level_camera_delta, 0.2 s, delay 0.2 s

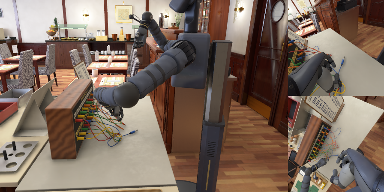R -59 115 1392, -23 41 -88, -21 87 46, 11, tips 17 29 106, 17 66 108, 6 43 74, -10 41 66, -21 39 59. L -117 500 1107, 35 94 -3, -8 -1 -100, 11, tips 17 -28 106, 17 -66 108, 6 -43 74, -10 -41 66, -21 -39 60. Camera 635, 0 31 95, 100 -1 0

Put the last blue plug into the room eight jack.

R500500500500500500501t500500500i499500500m500501499r500500500l501500500 L512532529498467491500t500500500i500499500m500500500r500500500l500500500
